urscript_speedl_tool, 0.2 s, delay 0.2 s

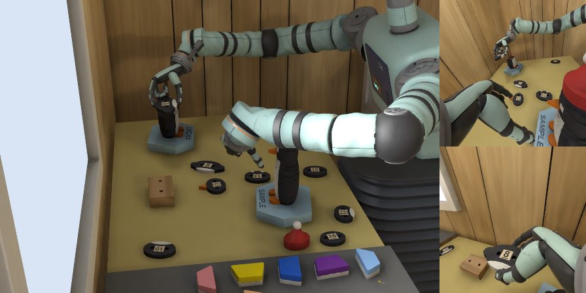R -154 630 1506, 11 67 -74, -99 0 -15, 34, tips 13 8 104, 12 71 105, 6 38 53. L 41 653 1233, 36 87 35, 69 0 -72, 50, tips 13 3 104, 13 -82 105, 5 -37 62. Base. Camera 805, -1 45 89, 100 2 0

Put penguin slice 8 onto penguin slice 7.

speedl(in_tool([-0.067, 0.071, -0.228, -0.17, 0.01, 0.16]), a=5) # right
rq_move(197) # right
set_thumb([0.000, 0.000, 0.000]) # right
set_index([0.000, 0.000, 0.000]) # right
set_middle([0.000, 0.000, 0.000]) # right
speedl(in_tool([0.000, 0.000, 0.000, 0.00, 0.00, 0.00]), a=5) # left
rq_move(96) # left
set_thumb([0.000, 0.000, 0.000]) # left
set_index([0.000, 0.000, 0.000]) # left
set_middle([0.000, 0.000, 0.000]) # left
set_base([0.000, 0.000, 0.00])
